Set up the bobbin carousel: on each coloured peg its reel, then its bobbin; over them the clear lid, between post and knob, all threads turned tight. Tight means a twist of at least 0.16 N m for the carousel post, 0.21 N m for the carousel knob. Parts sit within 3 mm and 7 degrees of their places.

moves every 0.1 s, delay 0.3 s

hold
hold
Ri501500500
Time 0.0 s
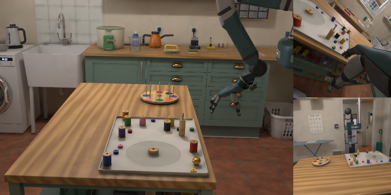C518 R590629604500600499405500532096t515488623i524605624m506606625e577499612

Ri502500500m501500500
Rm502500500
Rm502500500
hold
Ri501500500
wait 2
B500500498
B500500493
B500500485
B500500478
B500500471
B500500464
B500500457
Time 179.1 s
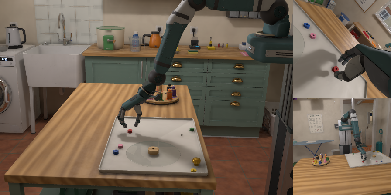C518 R485642594500600500401500487032t515523624i524571625m506570625e549509606

R499513500
R500507501
hold
hold
R500500500
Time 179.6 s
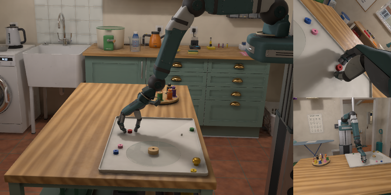C518 R484648594500600500401500487032t515523624i524571625m506570625e548515606

Rt500504500i500495500m500495500
hold
hold
Rt500503500i500495500m500495500
Rt500503500i500495500m500495500
Ri500495500m500495500
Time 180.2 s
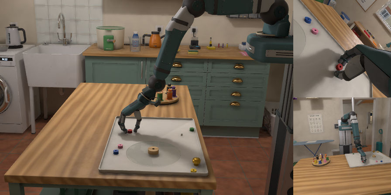C518 R485648594500600500401500488025t515526624i524566625m506566625e548515606

Rt500503500i500495500m500495500
Rt500504500i500495500m500495500
Rt500499500i500495500m500500499
Rt500501500i500498500m500499500
Rt501505499i499499499m500497499
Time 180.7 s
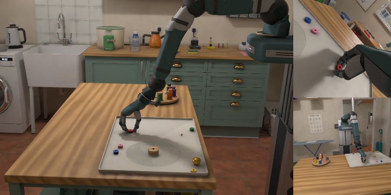C518 R485648594500600500401500488016t515529624i524560625m506560626e548515606

Rt501510498i499498499m500495499
R500498500t501508498i499498499m500497498
R500484500m500497498
R500468503t501507498i499497499m500496498
R504464518500503500500t500508498
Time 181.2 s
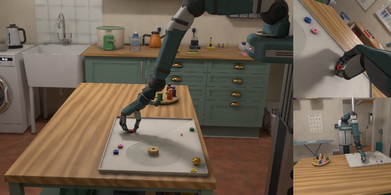C518 R485648594500600500401500488014t515529624i524558625m506559626e548515606

R509469535500507500500i499496498
R511477547500509499500t500509498m499495498
R511483551500510499500t501510498i500496499m499494498
R511487553500510500500
R512488554500511500500
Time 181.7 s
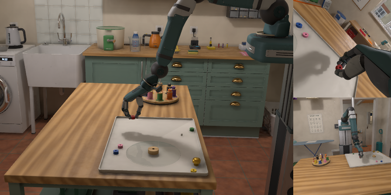C518 R487633604499600500400499494014t515530624i523558625m507560625e550501610

R513490555500511499500t500509497
R513491555500511499500
R512491555501511500500
R512491555501511500500
R513491555500511500500
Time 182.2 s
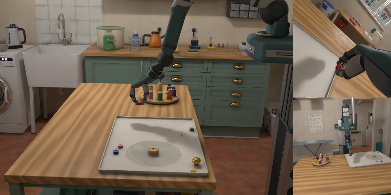C518 R494627632500600500401500514013t516531624i524558625m506559625e553492626

R513491555500511500500
R513492555500511500500
R513492555500511500500
R513491555500511500500
R514491555500510499500
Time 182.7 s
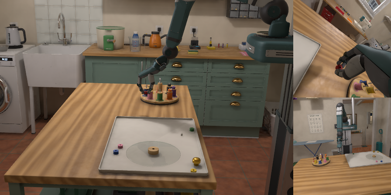C518 R501622660500600500406500534013t515530624i524558625m506559625e558487642

R514491555501510500500
R514491555501510500500
R513491555500510500500
R513492555500510500500
R514493555500510500500
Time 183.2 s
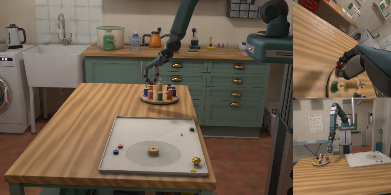C518 R508618688500600500415500552013t515530624i524558625m506559625e565485656

R514494555500509500500
R514496555501509500500
R514500554501509500500
R513509551500508500500
R511519543500507500500
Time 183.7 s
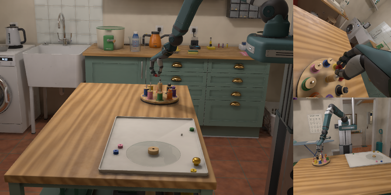C518 R515614716500600500425500567013t515531624i524558625m506559625e573486668

R507526526
R503528509
R502519501
R501507500
hold
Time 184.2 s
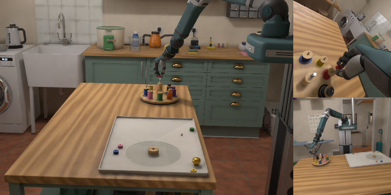C518 R520622737500600499433501575013t515531624i524558625m506559625e578498678

hold
R499502500t499509498m500494497
R499504501
R500507501
R500510500
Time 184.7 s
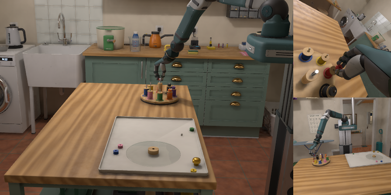C518 R521626737500600500433500575013t515531624i524558625m506559625e577502679

R500514500
R500515500
R500510500
R500504500
hold
